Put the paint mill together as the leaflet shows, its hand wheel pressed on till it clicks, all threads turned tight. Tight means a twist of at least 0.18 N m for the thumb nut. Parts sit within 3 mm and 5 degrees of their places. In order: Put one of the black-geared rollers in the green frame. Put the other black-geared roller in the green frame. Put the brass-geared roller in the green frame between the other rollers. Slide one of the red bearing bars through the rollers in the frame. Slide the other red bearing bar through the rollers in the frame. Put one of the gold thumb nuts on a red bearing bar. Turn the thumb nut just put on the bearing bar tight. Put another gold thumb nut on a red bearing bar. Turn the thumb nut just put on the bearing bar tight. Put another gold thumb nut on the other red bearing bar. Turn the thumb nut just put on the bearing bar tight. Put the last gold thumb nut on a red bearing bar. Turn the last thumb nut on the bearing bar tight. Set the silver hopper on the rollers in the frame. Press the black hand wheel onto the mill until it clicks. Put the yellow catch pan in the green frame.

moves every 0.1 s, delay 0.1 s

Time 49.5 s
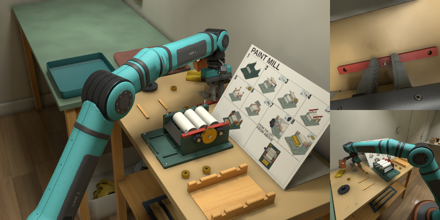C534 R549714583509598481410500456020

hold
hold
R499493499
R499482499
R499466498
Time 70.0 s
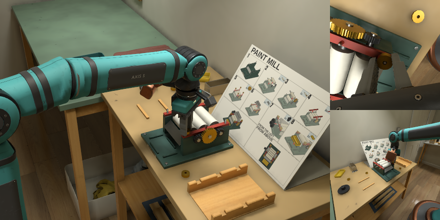C534 R514692500500600500447500415023

R499499499500575500500
R499499499500577500500
R499499499500578500500
R499499499500578500500
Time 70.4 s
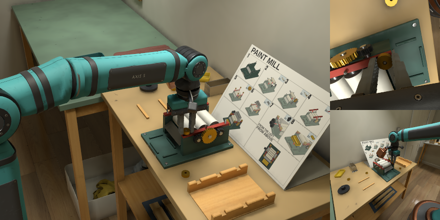C534 R515692500500600500403500476023

R499499499500578500500
R499499499500578500500
R498499499500578500500
R498499499500578500500
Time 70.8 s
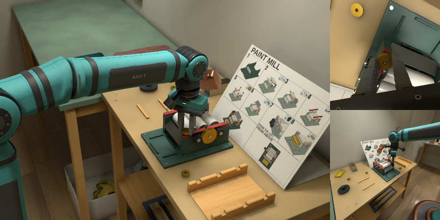C534 R515692500500600500422500562023

R498499499500578500500
R498499499500578500500
R498499499500578500500
R498499499500578500500
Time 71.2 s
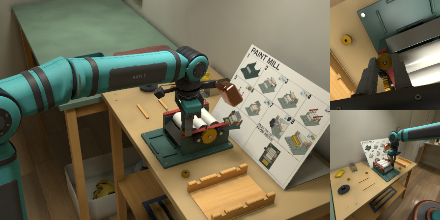C534 R515692500500600500482500598023

R498499499500578500500
R498499500500578500500
R498499500500578500500
R498499500500578500500
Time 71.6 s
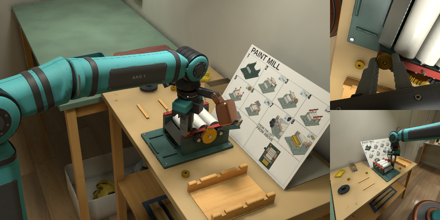C534 R515692500500600500559500581023

R498499500500578500500
R498499500500578500500
R498499500500566500500
R498499500500544500500
